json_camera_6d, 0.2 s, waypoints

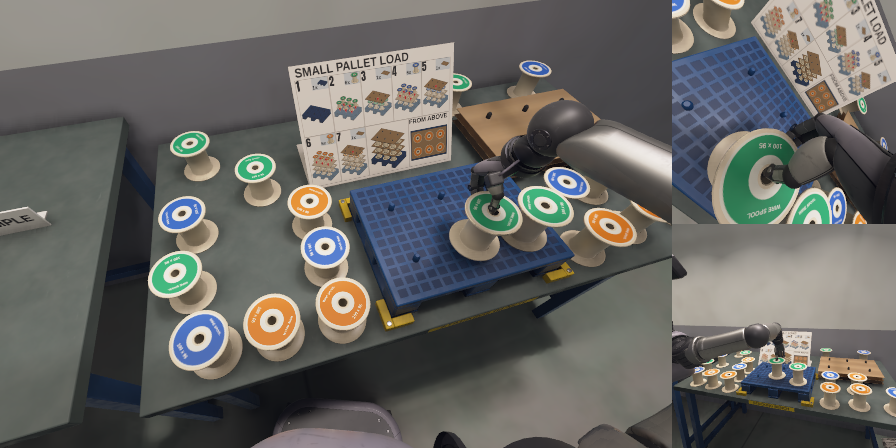R 277 -37 578, 15 78 61, -26 -57 78, 18, tips 13 16 105, 17 50 105, 4 45 105, -11 44 102. Base. Camera 634, 0 -57 -82
{"arm": {"position": [0.277, -0.037, 0.578], "rotation": [-0.955, 0.271, -0.119, -0.258, -0.565, 0.784], "gripper": 0.018, "thumb": [0.013, 0.016, 0.105], "index": [0.017, 0.050, 0.105], "middle": [0.004, 0.045, 0.105], "ring": [-0.011, 0.044, 0.102]}, "base": [0.000, 0.000, 0.000]}

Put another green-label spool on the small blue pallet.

{"arm": {"position": [0.277, -0.030, 0.588], "rotation": [-0.955, 0.275, -0.112, -0.256, -0.566, 0.784], "gripper": 0.003, "thumb": [0.012, 0.031, 0.102], "index": [0.018, 0.045, 0.103], "middle": [0.004, 0.040, 0.103], "ring": [-0.010, 0.044, 0.101]}, "base": [0.000, 0.000, 0.000]}
